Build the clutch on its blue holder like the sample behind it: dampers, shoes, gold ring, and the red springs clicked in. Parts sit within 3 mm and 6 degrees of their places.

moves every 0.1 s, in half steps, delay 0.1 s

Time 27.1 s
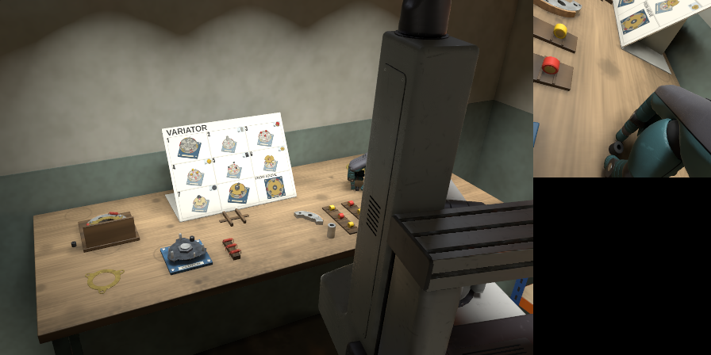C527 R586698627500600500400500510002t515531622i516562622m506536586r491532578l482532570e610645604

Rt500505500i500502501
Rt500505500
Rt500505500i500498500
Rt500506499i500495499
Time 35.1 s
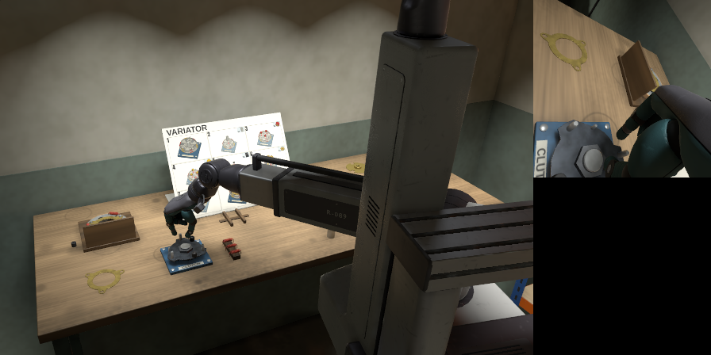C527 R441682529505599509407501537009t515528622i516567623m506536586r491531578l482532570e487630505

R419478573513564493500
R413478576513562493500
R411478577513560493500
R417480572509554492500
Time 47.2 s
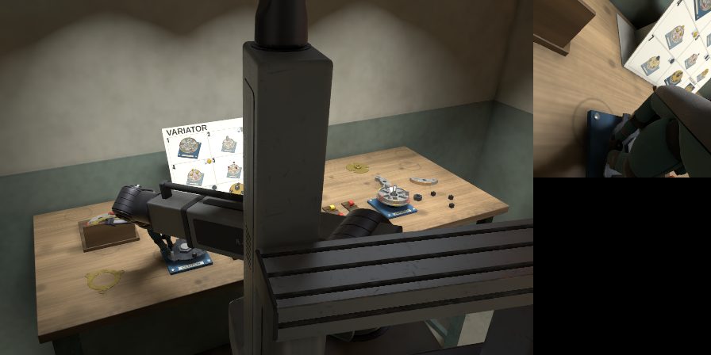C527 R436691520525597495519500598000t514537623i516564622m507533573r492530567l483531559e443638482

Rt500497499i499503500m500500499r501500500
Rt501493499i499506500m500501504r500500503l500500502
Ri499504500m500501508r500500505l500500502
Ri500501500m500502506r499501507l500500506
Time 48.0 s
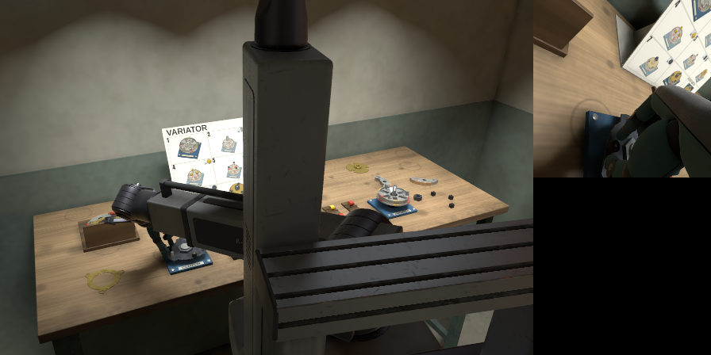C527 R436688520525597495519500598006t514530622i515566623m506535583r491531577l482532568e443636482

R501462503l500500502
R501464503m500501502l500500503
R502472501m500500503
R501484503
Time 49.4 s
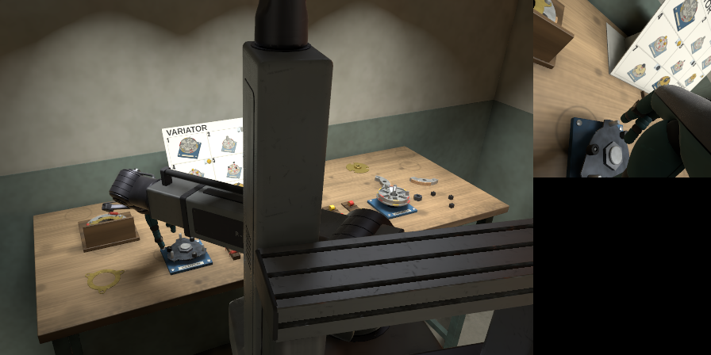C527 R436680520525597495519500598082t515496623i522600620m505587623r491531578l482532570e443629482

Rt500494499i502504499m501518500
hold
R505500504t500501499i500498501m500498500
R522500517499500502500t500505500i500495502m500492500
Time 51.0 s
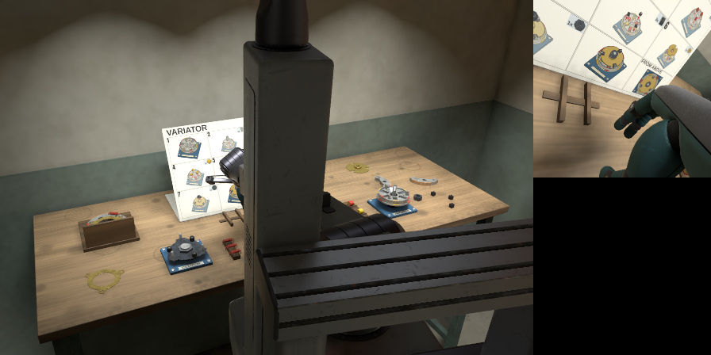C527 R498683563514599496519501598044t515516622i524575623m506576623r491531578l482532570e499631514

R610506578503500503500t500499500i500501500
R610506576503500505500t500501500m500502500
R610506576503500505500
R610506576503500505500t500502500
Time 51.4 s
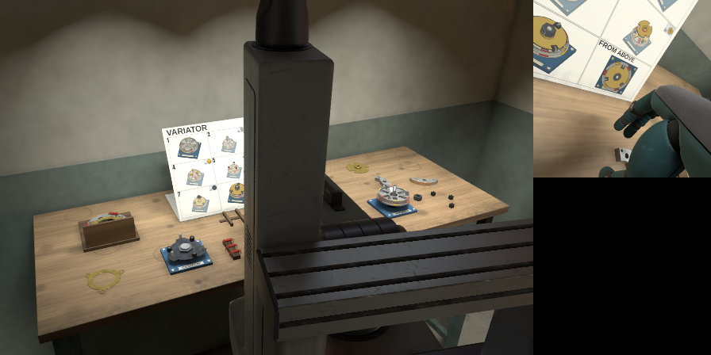C527 R522684579510599497518501598044t515517622i524576623m506576623r491532578l482532570e520632529

R609506575503500505500
R610504578503500505500
R610504578
R610506576503500503500
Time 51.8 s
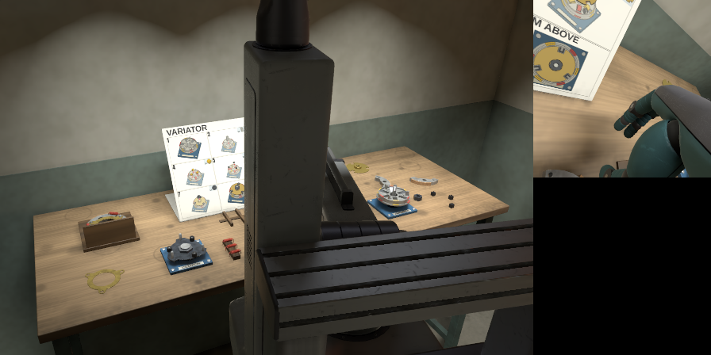C527 R546685596507600498518501598043t515518622i524576623m506577623r491532578l482532570e541633544

R609506575503500505500
R610504578503500505500
R607504575501500504500
R600504571501500504500
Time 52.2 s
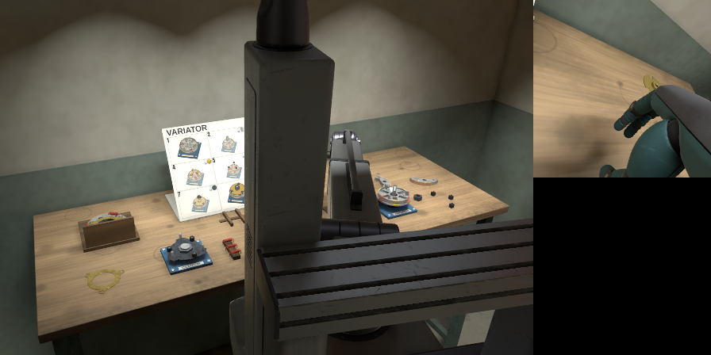C527 R570686612502600498518501598043t515518622i524576623m506577623r491532578l482532570e563634560

R591504564
R571506549503502503500
R546506533
R522502515
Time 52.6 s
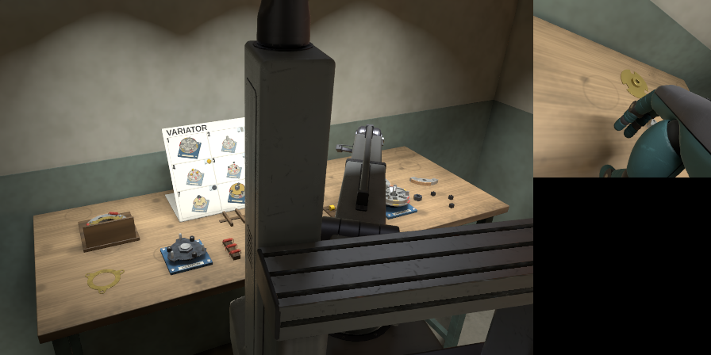C527 R586687623499600500518501598043t515518622i524576623m506577623r491532578l482532570e578635571

hold
hold
hold
hold
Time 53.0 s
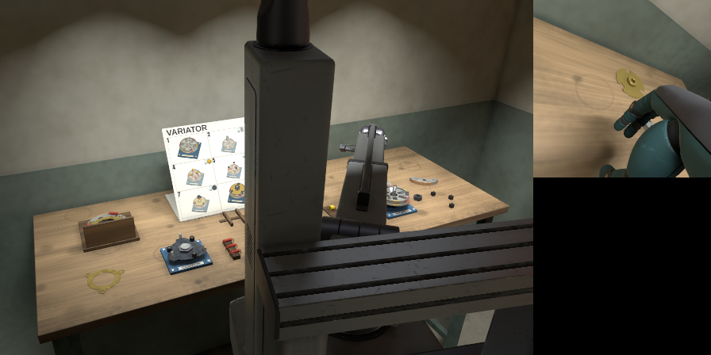C527 R586687623500600500518500598043t515518622i524576623m506577623r491532578l482532570e579635572

hold
R497502501
hold
R498500499
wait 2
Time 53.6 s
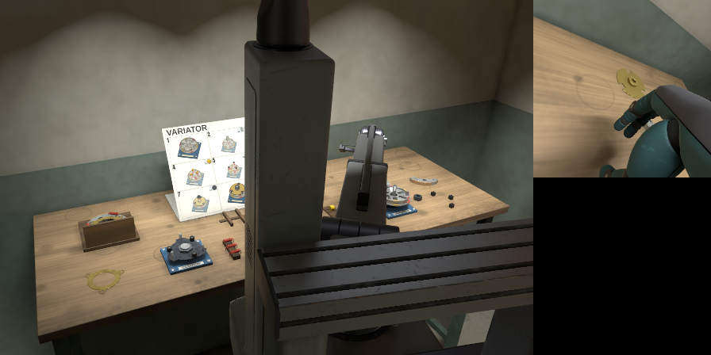C527 R586687623500600500518500598043t515518622i524576623m506577623r491532578l482532570e578636571

hold
B500497500
B501489500
B503477500
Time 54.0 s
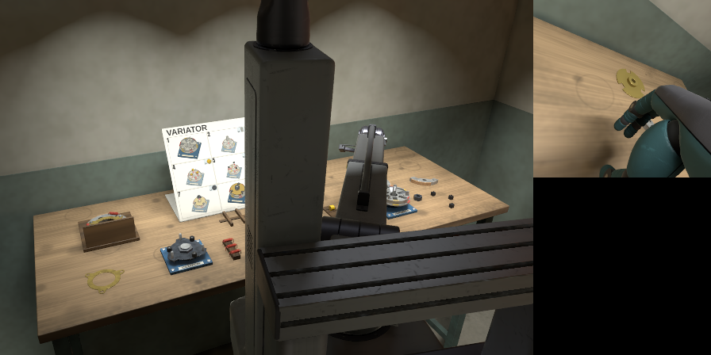C527 R587687624500600500518500598043t515518622i524576623m506577623r491532578l482532570e580636572

B504465500
B505456501
B506448501
B506441500
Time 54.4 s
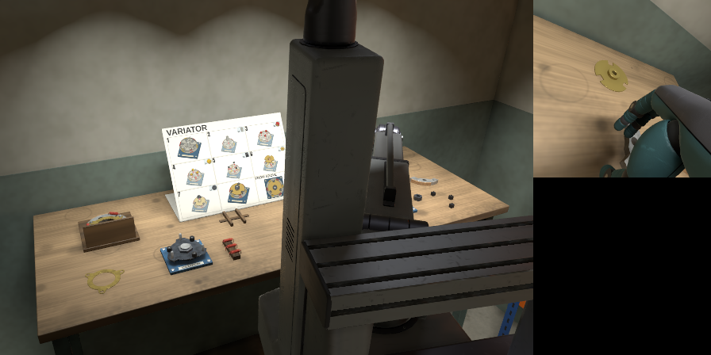C527 R605687630500600500518500598043t515518622i524576623m506577623r491532578l482532570e598636578

B506438500
B507438501
B507439501
B506442501
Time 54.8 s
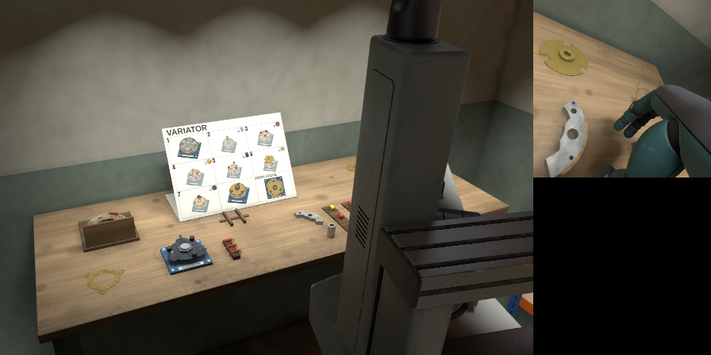C527 R632687639500600500518500598043t515518622i524576623m506577623r491532578l482532570e624636587

B505449501
B505458500
B504468500
B502479500
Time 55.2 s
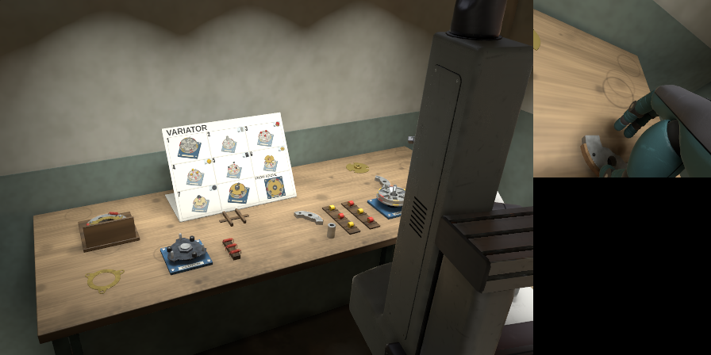C527 R650688645499600500518500598043t515518622i524576623m506577623r491532578l482532570e642636593

B501491500
hold
hold
hold
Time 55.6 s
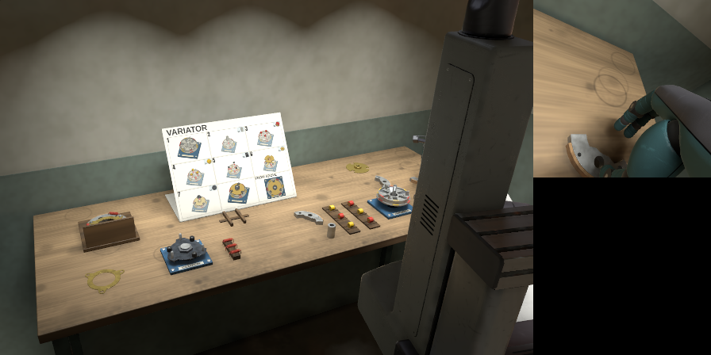C527 R651687645500600500518500598043t515518622i524576623m506577623r491532578l482532570e644635594

hold
R499516491500502500500
R497530484500504500500
R496536486500504500500
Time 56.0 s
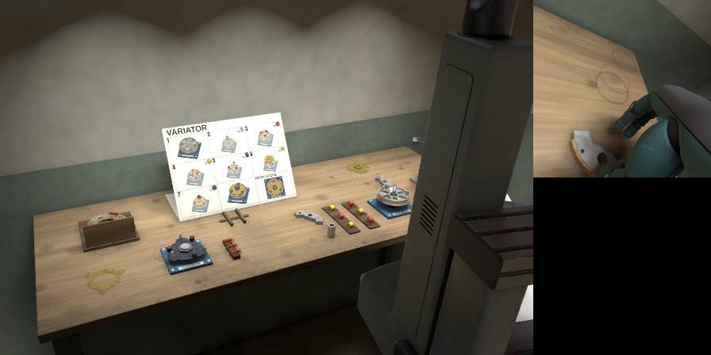C527 R651691644500600500520500598043t515518622i524576623m506577623r491532578l482532570e644639592

R498536493
R499532497
R500526500
R500514500
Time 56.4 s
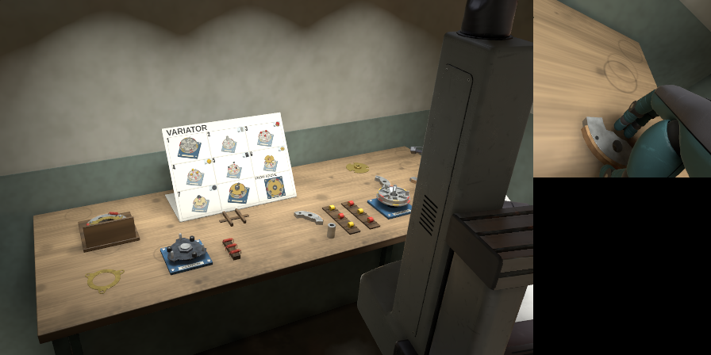C527 R651698643500600500520500598043t515518622i524576623m506577623r491532578l482532570e643645591

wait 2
R499500502
Rt500501500i500498500m500499500
R497500501t500505500i500494500m500496500
hold
Rt500504500i500494500m500496500
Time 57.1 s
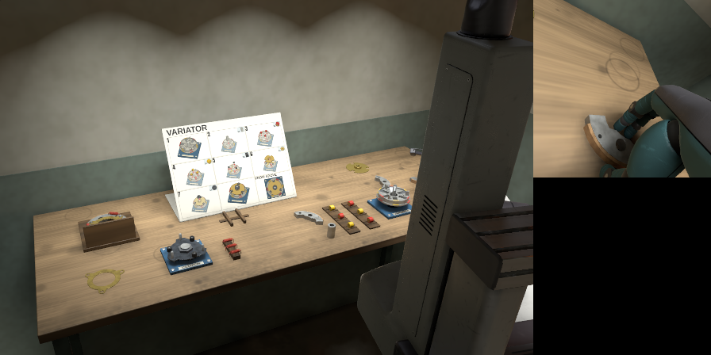C527 R651698643500600500520500598038t515521622i524573623m506574623r491532578l482532570e643645591

Rt500504500i500494500m500496500
Rt500504500i500499500m500496500
Rt500499500m500496500
Rt500505499i500494499m500498500
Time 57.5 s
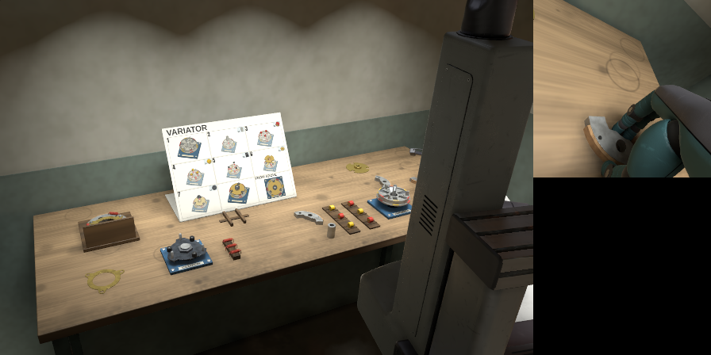C527 R651698643500600500520500598032t515523622i524570623m506571623r491532578l482532570e643645591

Rt501515496i499488498m500494498r500499497l501500498
Rt502526491i498484497m500489496r500499496l501499496
R500498500t503528489i498484496m499488495r500499496l502499496
R500480500t503528489i498484496m499488495r500499496l502499496
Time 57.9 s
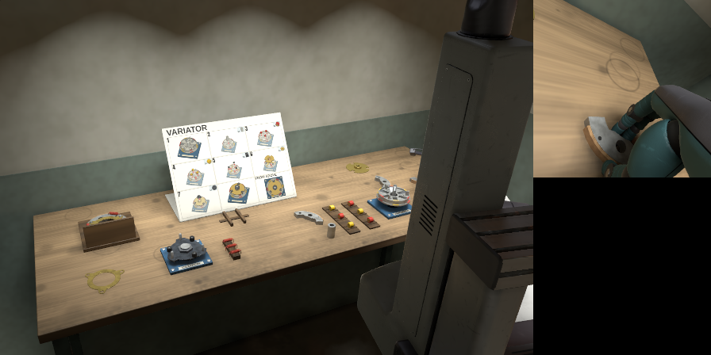C527 R651698643500600500520500598029t515524622i524568623m507569622r492531576l482531567e643645591

R496458501t503528490r500499496l502500496
R485432495r500499496l501499496
R469414486500496500500r500499496l501499496
R445422474500492500500t504528490r500499496l500500497
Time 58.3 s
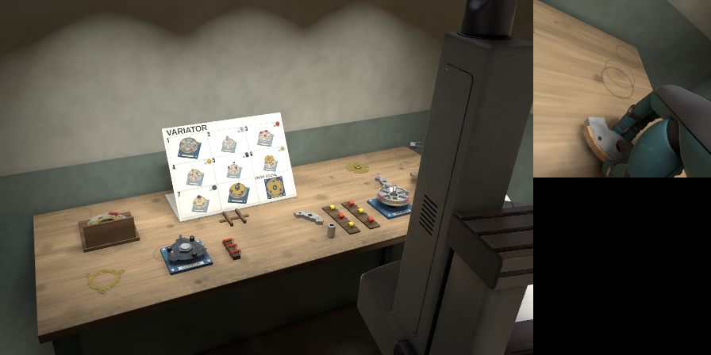C527 R648687642500600500520500598028t515525622i524568623m506569622r492530572l484530562e640633589

R423442463500490500500r500499496
R404468453500488500500r500499496l500501498
R391488447500488500500r500499496l500501498
R383500444500486500500
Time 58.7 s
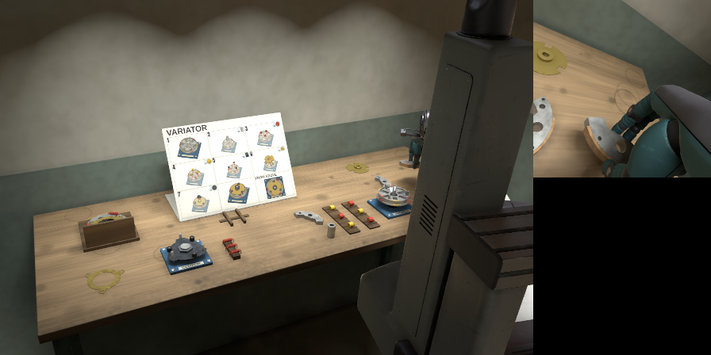C527 R630677632500600500512500599028t515525622i524568623m506569622r492528568l483530559e624626578

R383502444500486500500r500500497l500500499
R382500442497486501500
R384498441497486501500
R385500439499486502500
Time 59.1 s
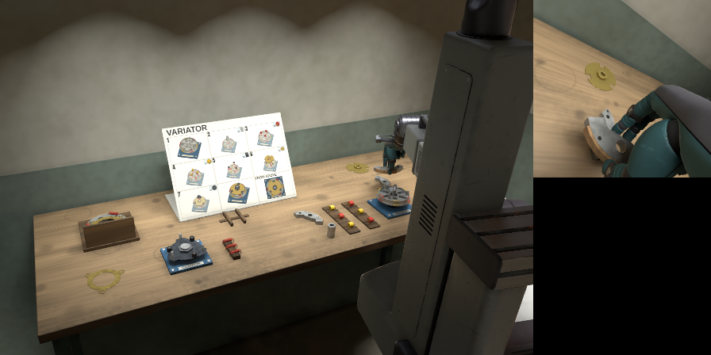C527 R604677620501600500502500600028t515525622i524568623m506569622r492528565l483531557e605626565

R383500438499484502500r500501498
R383500438499484502500
R388500437499486502500
R388500436499486502500
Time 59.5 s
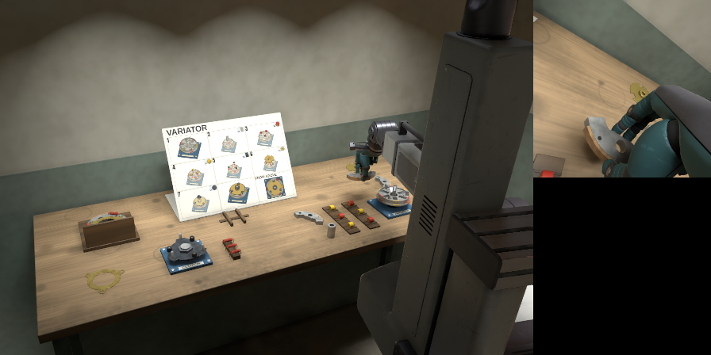C527 R578677605500600500490500600028t515525622i524568623m506569622r492529564l483531557e586626552

R388498436497486501500
R389498434497486501500
R389500432499484502500
R390500430499484502500
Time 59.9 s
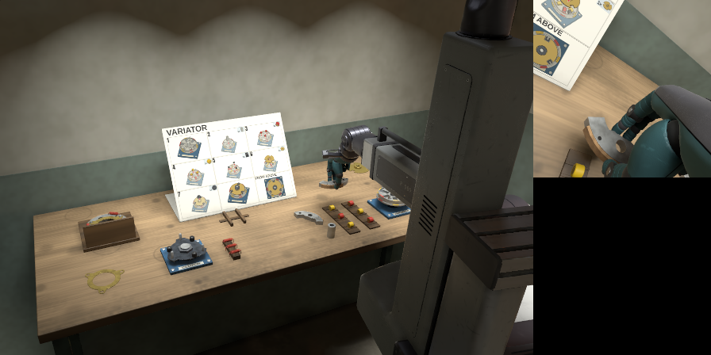C527 R553677590501600500480500598028t515525622i524568623m506569622r492529564l483531557e569626539

R391498428499486502500
R393498427499486502500
R393500427497486501500
R394500425497486501500
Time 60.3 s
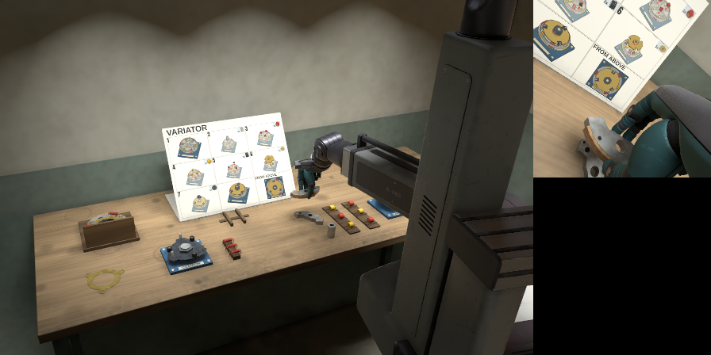C527 R529677574501600501469500595028t515525622i524568623m506569622r492529564l483531557e552626526

R394498423499484502500
R396498423499484502500
R397500421499486502500
R397500421497486501500
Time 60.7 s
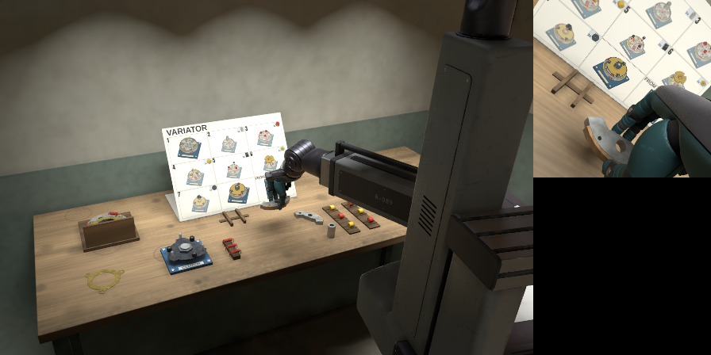C527 R506677556501600501459500591028t515525622i524568623m506569622r492529564l483531557e536626513

R397498420497486501500
R399498420499486502500
R400498418499486502500
R400500418497486501500
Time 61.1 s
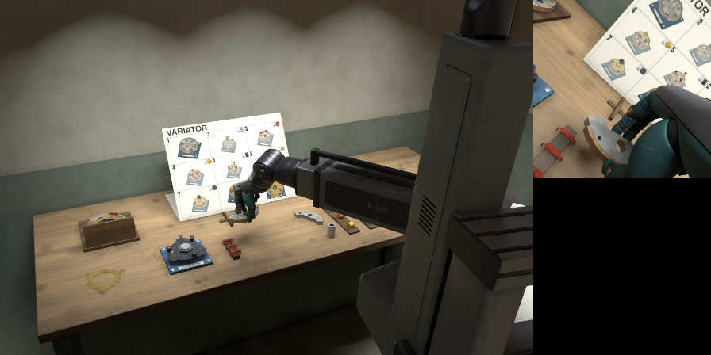C527 R483677538501600501449500586028t515525622i524568623m506569622r492529564l483531557e519626500

R400502418497484501500
R407508423497486501500
R418518432499488502500
R445528455499492502500
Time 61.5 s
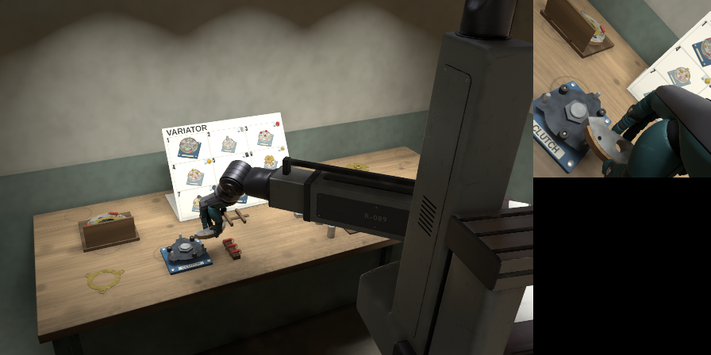C527 R462678520501600500441500581028t515525622i524568623m506569622r492529564l483531557e502628488

R470532476497496501500
R488520492
hold
R501498503
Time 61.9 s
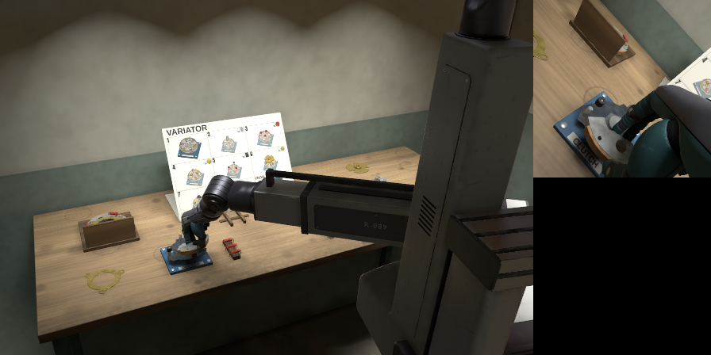C527 R455684514501600500438500579028t515525622i524568623m506569622r492529564l483531557e499632486

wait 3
R503498503
hold
hold
R501498504
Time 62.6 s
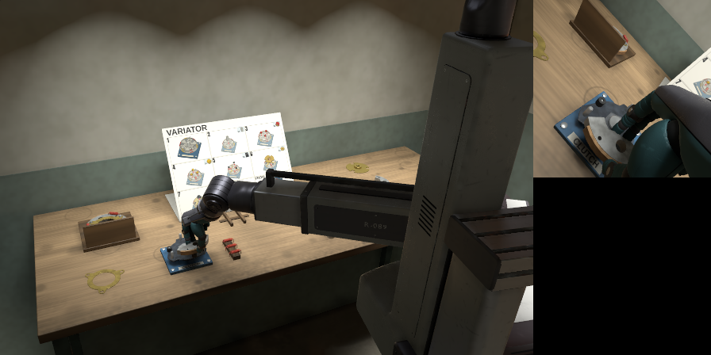C527 R456684514500600500438500579028t515525622i524568623m506569622r492529564l483531557e499632486

hold
hold
R499500502499500504500
R497502503498500506500
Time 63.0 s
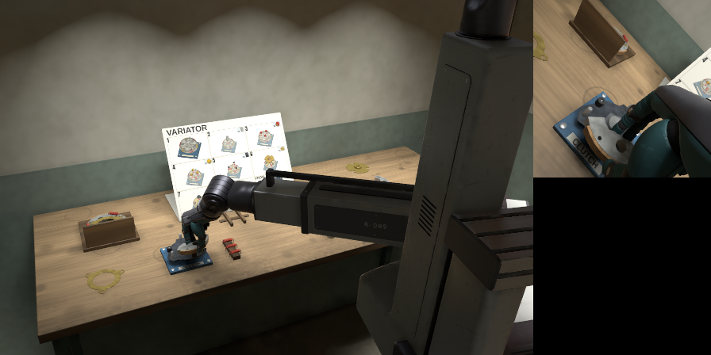C527 R455684515499600500438500579028t515525622i524568623m506569622r492529564l483531557e499632486

R497504503496500505500
hold
R499502504
R501504503
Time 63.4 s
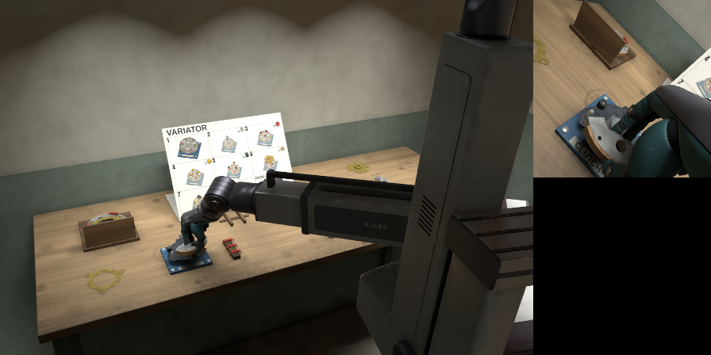C527 R454685515497600498438500579028t515525622i524568623m506569622r492529564l483531557e499633487

R501506503
R501508503
R501508503
R503508503t504528490i498483496m500489497
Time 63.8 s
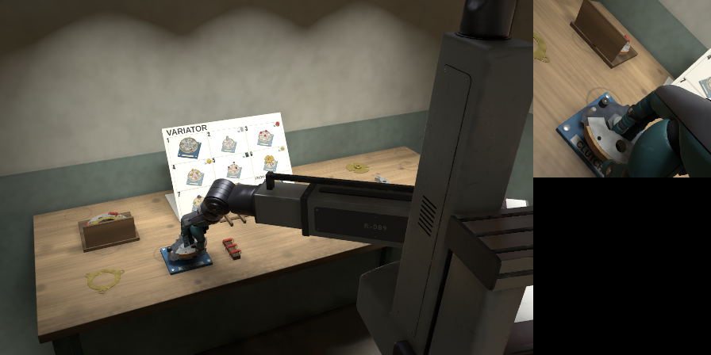C527 R454687515497600498438500579028t515524622i524568623m506568622r492529564l483531557e499634487

R503508503
R501506503
hold
R501500503
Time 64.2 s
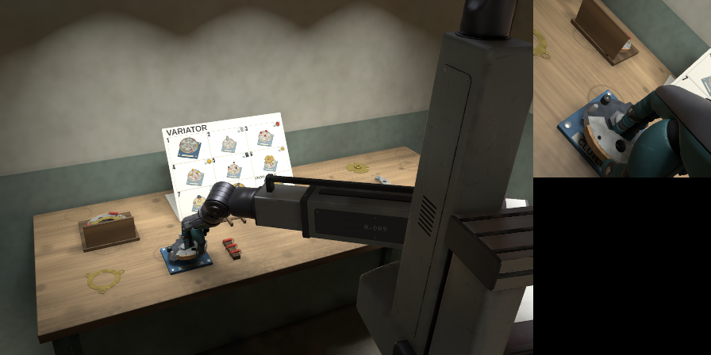C527 R455688515497600498438500579028t516525622i524568623m507569623r492529564l483531557e499636487

hold
hold
R501504503497500501500
R501508503495500503500
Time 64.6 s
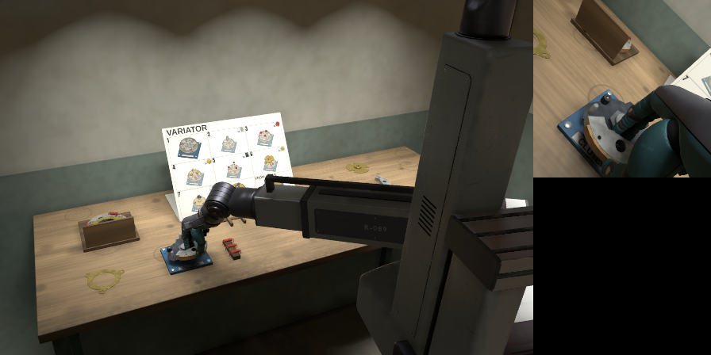C527 R455689515497600497438500579028t516525622i524568623m507569623r492529564l483531557e499636487

R501508503494500505500
R501506503495500503500t502521493i498487497m499491497
R501504503497500501500t501507498i499496499m500497499
R501500503t500499500i500501500m500501500r500500501
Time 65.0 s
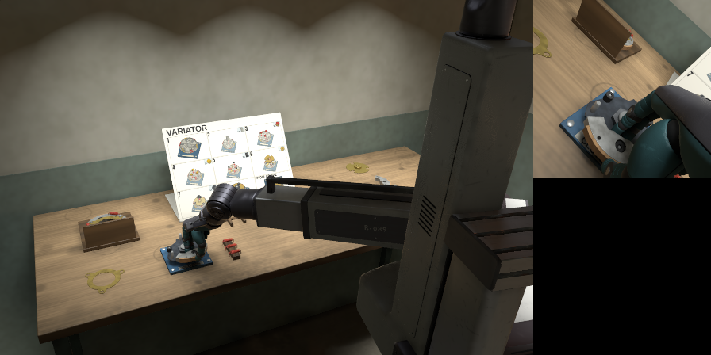C527 R454691515495600494438501579029t516524622i523568623m507569623r492529564l483531557e500638489

Rr500500501
Ri500502500m500501500r500500499
Rt501500500m500501500r500500499
Rt501498500i500505500m500503500
Rt500497499i500509500m500505500r500500503l500500502
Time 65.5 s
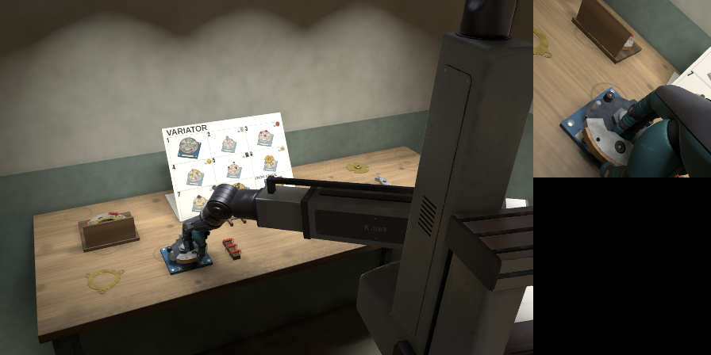C527 R455691515495600494438501579034t516521622i523568623m507571623r493529564l483531557e500638489

Rt500498499m500503500r499501507l500500505
Rt499501500i501510500m499503500r499501505l500501510
Rm499503500r499500503l500501506
Ri501510500r499502507l500501504
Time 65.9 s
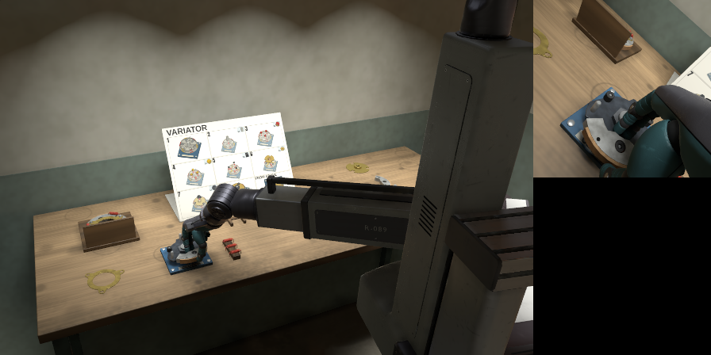C527 R455691515495600494438501579036t515520622i523570622m506573622r492530571l482531564e500638489

Ri501510501m500503501l500501502
Ri502511501m500503501r500501503l500501502
Rr500500502l500501505
Ri502512501m500503501
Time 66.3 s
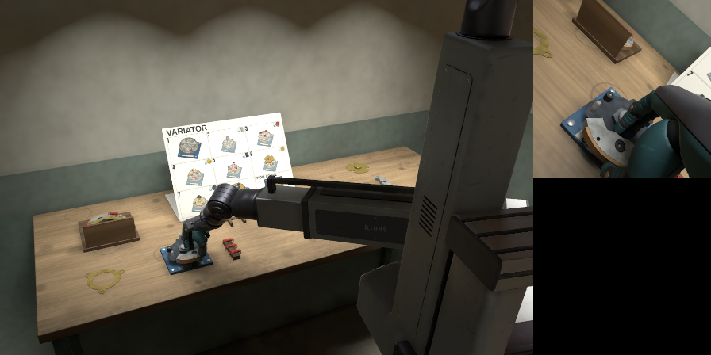C527 R455690515495600494438501579036t515521622i523571623m506574622r491531577l482532567e500637489

R498488506i502513500l500501502
R502474507500502500500t500499500i502515500m500505501l500500502
R515470513500506500500t500498500i501509500m500503500
R530472524500512500500i499498500m500501500
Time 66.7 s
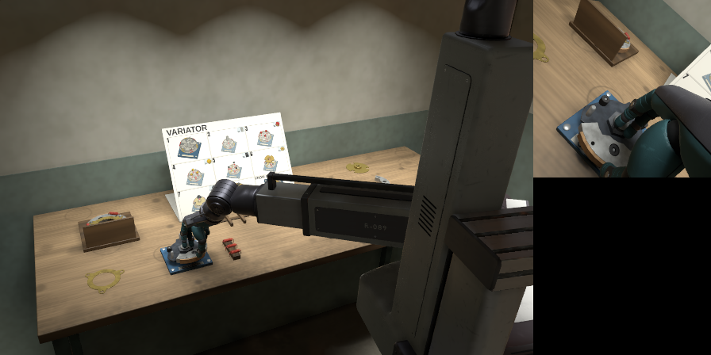C527 R456686516495600495440501580046t515520622i525584623m506578623r491531578l482532570e501634489

R557478545500522500500i499493500m500499500
R583486564501532498500
R598492575501538496500
R605498581501540496500
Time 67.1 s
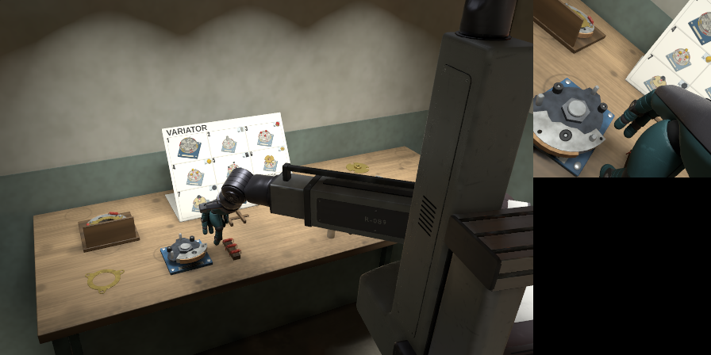C527 R472683528494600496459501591043t515519622i524577623m506577623r491531578l482532570e512631495

R606500582501542496500
R608502584503544497500
R608502584503544497500
R608502584501544496500
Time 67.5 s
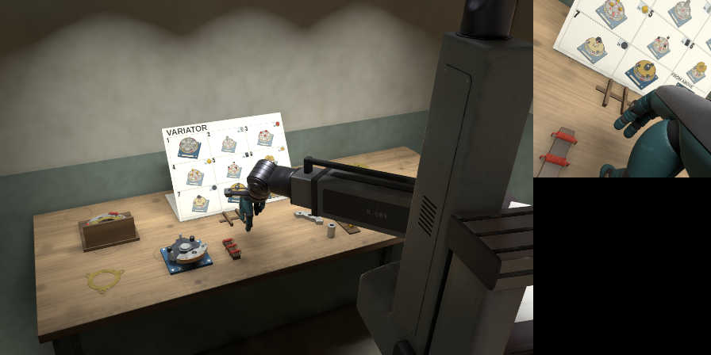C527 R496683546495600499491501600043t515519622i524577623m506577623r491531578l482532570e525631505

R608500584501542496500
R608500584502542494500
R608502584500544494500
R605502585499544496500
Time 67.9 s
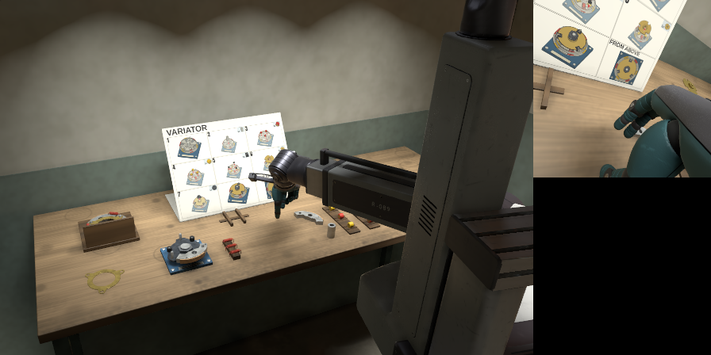C527 R519683564497600500523501597043t515519622i524577623m506577623r491531578l482532570e535631519

R600506582501542496500
R590512572501536496500
R567520553499526496500
R544526533499518497500
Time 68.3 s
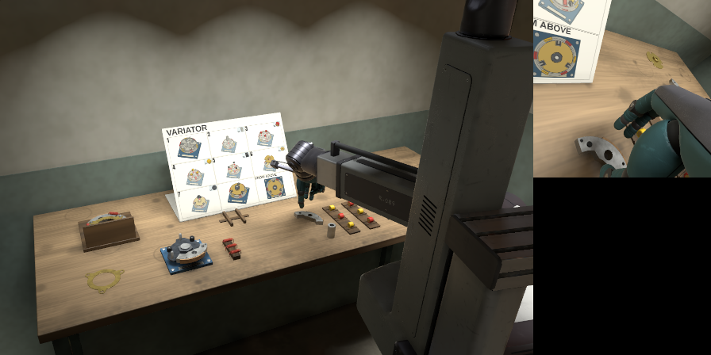C527 R538685579499600500548501588043t515519622i524577623m506577623r491531578l482532570e543633533

R522518517501508498500
hold
hold
hold
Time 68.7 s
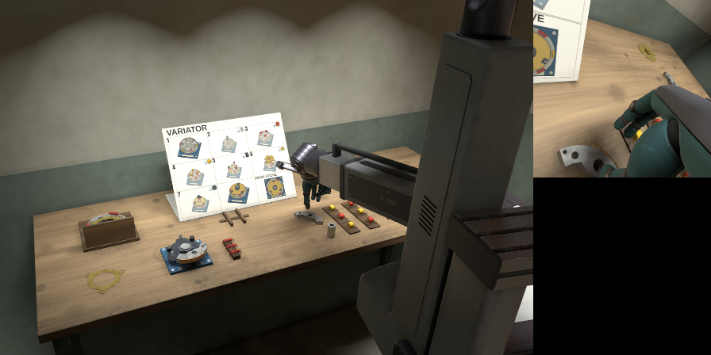C527 R541687581499600500551500586043t515519622i524577623m506577623r491531578l482532570e544635535

hold
hold
R502502501
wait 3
R499516496500504500500
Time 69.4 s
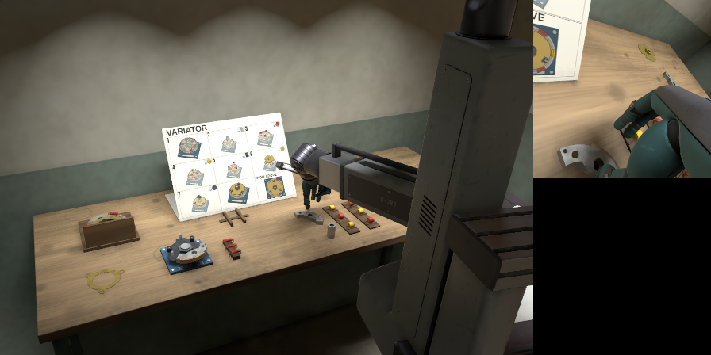C527 R541688581500600500551500586043t515519622i524577623m506577623r491531578l482532570e544635535

R499530491
R500536492500504500500
R501534496
R502532501
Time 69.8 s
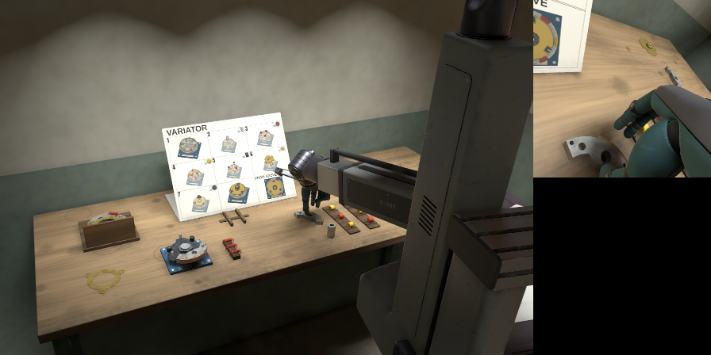C527 R540694579500600500553500585043t515519622i524577623m506577623r491531578l482532570e543641534

R501524503
R502514501
hold
hold
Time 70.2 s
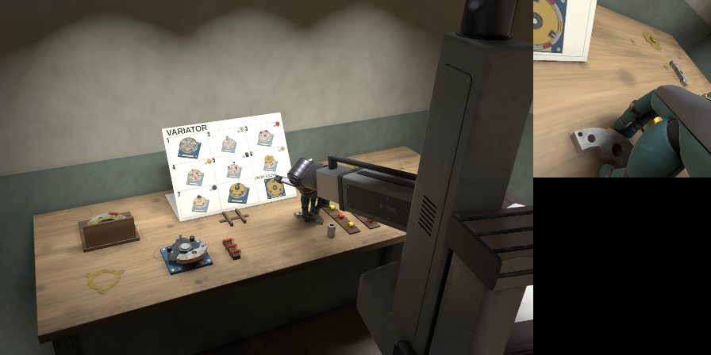C527 R540699579500600500553500585043t515519622i524577623m506577623r491531578l482532570e543644534

hold
R503500505
Ri500498500m500497500
R503500503t500504500i500495500m500494500
Rm500494500
